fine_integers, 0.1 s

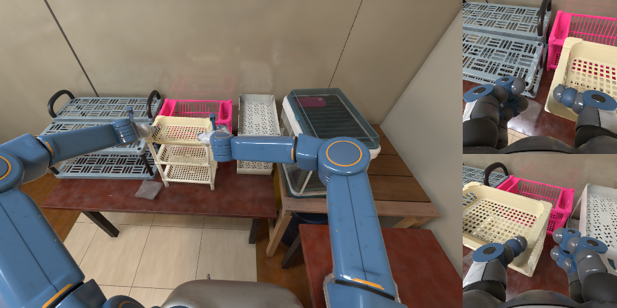R 657 103 380, 83 27 -49, 31 -95 0, 33, tips 0 -29 116, 16 27 118, -15 27 117. L 656 398 376, 73 24 -64, 31 -95 0, 33, tips 0 29 108, 15 -27 109, -15 -27 109. Camera 59 4 916, 67 3 -74, 5 -100 0
65749,10349,37970,-25556,-4047,-14870,3299,0,-2871,11588,1560,2669,11755,-1539,2707,11729,65598,39832,37572,-26955,-4324,-12631,3307,0,2883,10814,1519,-2665,10886,-1517,-2703,10901

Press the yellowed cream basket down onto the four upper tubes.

64796,10371,37094,-25592,-4033,-14822,3302,0,-2912,11570,1559,2697,11765,-1538,2671,11702,64652,39873,36706,-26985,-4334,-12596,3305,0,2930,10839,1519,-2675,10880,-1518,-2760,10943
